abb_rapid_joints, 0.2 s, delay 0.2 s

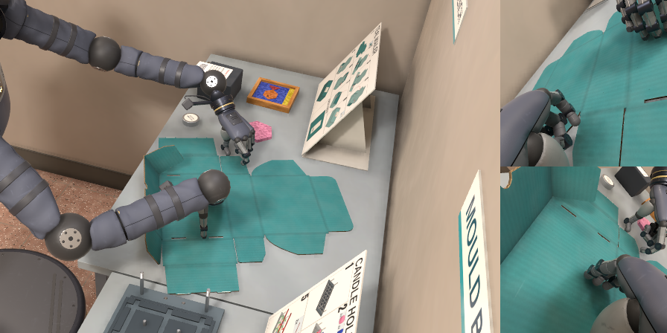R joints 42 27 -31 73 74 -82 -63, 579 -169 775, 3 3 -100, 14 99 3, 96, tips 15 -12 122, 21 105 124, 4 106 125, -13 107 122, -28 104 102. L joints 57 14 -51 45 86 -51 -55, 694 54 770, 11 -19 -98, -46 86 -22, 38, tips 12 -9 112, 15 -81 112, 6 -44 74, -10 -41 66, -21 -39 59. Torso joints 630. Base. Camera 374 -1283 1838, 21 76 -62, 98 -18 11
T_ROB_R: MoveAbsJ [41.9,27.1,-31.2,73.3,74.3,-81.7,-63.2], vmax, fine, tool0;
T_ROB_R: g_MoveTo 96.0;
T_ROB_R: Set_thumb [15.0,-12.1,122.3];
T_ROB_R: Set_index [21.0,105.5,123.9];
T_ROB_R: Set_middle [3.7,105.8,125.3];
T_ROB_R: Set_ring [-12.5,106.7,121.6];
T_ROB_R: Set_little [-28.1,104.4,102.2];
T_ROB_L: MoveAbsJ [57.4,13.6,-51.1,45.4,85.5,-51.3,-54.7], vmax, fine, tool0;
T_ROB_L: g_MoveTo 38.2;
T_ROB_L: Set_thumb [12.4,-9.1,111.8];
T_ROB_L: Set_index [15.3,-81.1,112.0];
T_ROB_L: Set_middle [5.9,-43.6,74.0];
T_ROB_L: Set_ring [-10.0,-40.5,65.8];
T_ROB_L: Set_little [-21.0,-39.5,59.2];
Set_torso [630.0];
Set_base [0.0,0.0,0.0];

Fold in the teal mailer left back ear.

T_ROB_R: MoveAbsJ [41.7,25.9,-32.7,69.6,73.2,-81.2,-64.7], vmax, fine, tool0;
T_ROB_R: Set_thumb [16.0,-7.6,123.3];
T_ROB_R: Set_middle [3.0,110.3,126.4];
T_ROB_L: MoveAbsJ [59.2,13.4,-52.0,46.6,85.4,-52.1,-51.8], vmax, fine, tool0;
T_ROB_L: g_MoveTo 23.5;
T_ROB_L: Set_thumb [17.1,-14.8,110.4];
T_ROB_L: Set_index [15.2,-80.8,111.9];
T_ROB_L: Set_middle [5.9,-43.7,74.4];
T_ROB_L: Set_ring [-10.1,-40.6,66.3];
T_ROB_L: Set_little [-20.7,-39.5,59.2];
Set_torso [628.7];
